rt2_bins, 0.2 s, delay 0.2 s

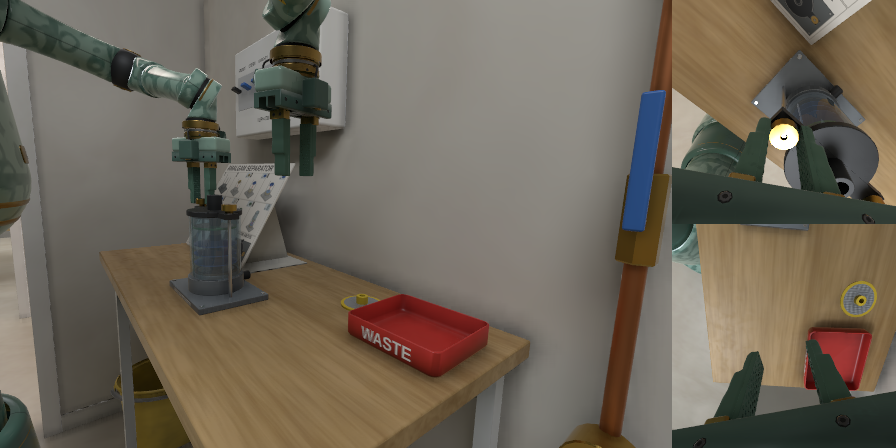R 442 -237 248, 0 0 -100, 95 30 0, 42. L 413 73 185, -1 -1 -100, 51 -86 1, 26. Base. Camera 177 -655 240, 63 77 -14, 78 -63 3

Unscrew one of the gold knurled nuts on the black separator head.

0 128 128 128 128 128 128 158 128 128 128 129 128 216 255 128 128 128
